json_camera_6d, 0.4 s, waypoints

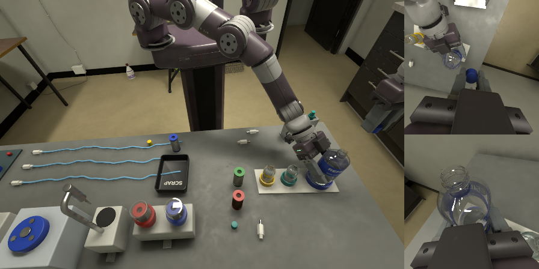R 385 118 570, 50 86 -5, -82 46 -34, 62. L 431 -25 464, 7 66 75, 98 -16 6, 26. Base. Camera 596, -7 -66 -75
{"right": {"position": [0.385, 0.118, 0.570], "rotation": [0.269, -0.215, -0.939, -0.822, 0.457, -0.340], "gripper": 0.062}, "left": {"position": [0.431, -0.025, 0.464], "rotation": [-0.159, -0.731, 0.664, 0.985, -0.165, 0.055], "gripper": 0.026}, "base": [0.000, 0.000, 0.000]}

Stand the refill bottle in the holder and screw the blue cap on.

{"right": {"position": [0.384, 0.118, 0.570], "rotation": [0.271, -0.213, -0.939, -0.822, 0.457, -0.340], "gripper": 0.053}, "left": {"position": [0.375, 0.010, 0.464], "rotation": [-0.034, -0.746, 0.665, 0.997, -0.070, -0.028], "gripper": 0.000}, "base": [0.000, 0.000, 0.000]}
